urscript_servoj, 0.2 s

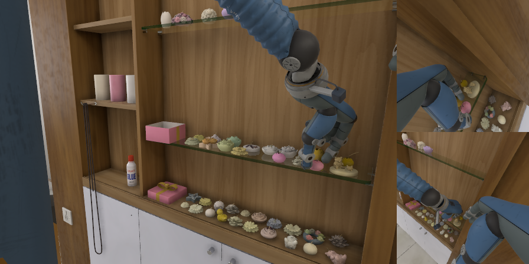R joints 142 58 43 113 104 41 -142, 648 -274 531, -7 25 -97, 97 26 0, 154, tips 26 -17 196, 37 167 198, 7 168 200, -22 168 194. L joints 111 -14 31 66 87 27 -117, 857 -101 286, 17 21 -96, -88 47 -6, 27, tips 27 -38 198, 28 -111 200, 11 -70 120, -18 -65 107. Torso joints 421. Camera 116 -226 509, 80 56 -22, 57 -82 0
servoj([2.4697, 1.0074, 0.7576, 1.9775, 1.8118, 0.7227, -2.4865]) # right
rq_move(0) # right
set_thumb([0.026, -0.017, 0.196]) # right
set_index([0.037, 0.167, 0.198]) # right
set_middle([0.007, 0.168, 0.200]) # right
set_ring([-0.022, 0.168, 0.194]) # right
servoj([1.9432, -0.2434, 0.5404, 1.1504, 1.5233, 0.4719, -2.0367]) # left
rq_move(211) # left
set_thumb([0.027, -0.038, 0.198]) # left
set_index([0.028, -0.111, 0.200]) # left
set_middle([0.011, -0.070, 0.120]) # left
set_ring([-0.018, -0.065, 0.107]) # left
set_torso([0.421])

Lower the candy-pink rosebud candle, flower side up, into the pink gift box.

servoj([2.4704, 1.0069, 0.7585, 1.9767, 1.8137, 0.7242, -2.4872]) # right
set_index([0.037, 0.167, 0.199]) # right
servoj([1.9220, -0.2395, 0.5468, 1.1475, 1.4739, 0.4762, -2.0036]) # left
rq_move(210) # left
set_index([0.027, -0.111, 0.200]) # left
set_torso([0.420])
